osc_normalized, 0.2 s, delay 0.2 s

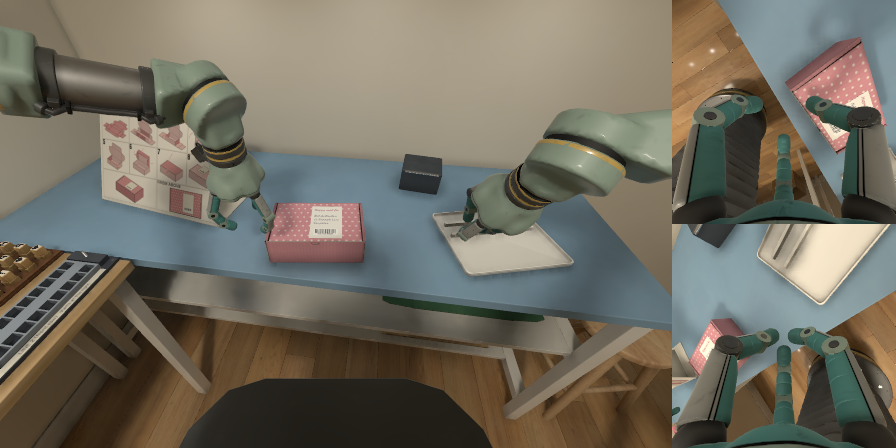R 489 -251 179, 50 1 -86, -85 -18 -50, 13, tips 0 -15 146, 13 7 146, -13 7 147. L 527 166 164, 17 1 -99, 98 -10 17, 57, tips 0 36 146, 31 -18 146, -31 -18 147. Base. Head 0 41. Camera 110 -1 519, 75 0 -66, 0 -100 0

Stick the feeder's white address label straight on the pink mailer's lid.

[0.000, 0.005, 0.001, 0.000, 0.000, 0.000, 0.81, 0.000, 0.000, 0.000, 0.000, 0.000, 0.000, 0.000, 0.000, 0.000, -0.065, 0.135, 0.029, 0.004, -0.040, -0.023, 0.21, 0.000, 0.000, 0.000, 0.000, 0.000, 0.000, 0.000, 0.000, 0.000, 0.000, 0.000, 0.000, 0.000, 0.000]
